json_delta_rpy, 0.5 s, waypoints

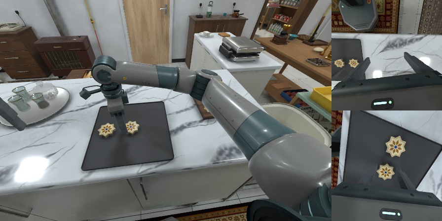R 561 42 949, 0 0 -100, 100 3 0, 69. L 503 379 1102, 0 0 -100, 0 100 0, 128. Base. Head -17 44. Camera 134 -22 1414, 68 -21 -70, -29 -96 0

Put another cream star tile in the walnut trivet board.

{"right": {"position": {"x": 0.1, "y": -0.6, "z": -23.1}}, "left": {"position": {"x": 0.0, "y": 0.0, "z": -0.1}, "rotation": {"roll": 0.1, "pitch": 0.0, "yaw": 0.0}}, "base": {"forward": 0.0, "left": 0.1, "turn_left": 0.0}, "head": {"pan": 0.1, "tilt": 0.0}}
